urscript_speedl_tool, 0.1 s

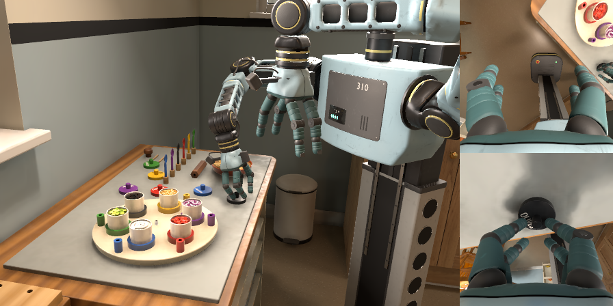R 46 518 1131, 28 95 -14, 47 0 88, 26, tips 19 -21 131, 19 21 131, -19 21 131, -19 -21 131. L 113 227 742, 0 100 0, -46 0 89, 112, tips 19 66 131, 19 -66 131, -19 -66 131, -19 66 131. Base. Camera 561, 1 33 94, 100 -2 0

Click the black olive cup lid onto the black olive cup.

speedl(in_tool([0.000, 0.000, 0.000, 0.00, 0.00, 0.00]), a=5) # right
rq_move(214) # right
set_thumb([0.000, 0.011, 0.000]) # right
set_index([0.000, -0.013, 0.000]) # right
set_middle([0.000, -0.014, 0.000]) # right
set_ring([0.000, 0.014, 0.000]) # right
speedl(in_tool([0.000, 0.000, 0.000, 0.00, 0.00, 0.00]), a=5) # left
rq_move(0) # left
set_thumb([0.000, 0.000, 0.000]) # left
set_index([0.000, 0.000, 0.000]) # left
set_middle([0.000, 0.000, 0.000]) # left
set_ring([0.000, 0.000, 0.000]) # left
set_base([0.000, 0.000, 0.00])
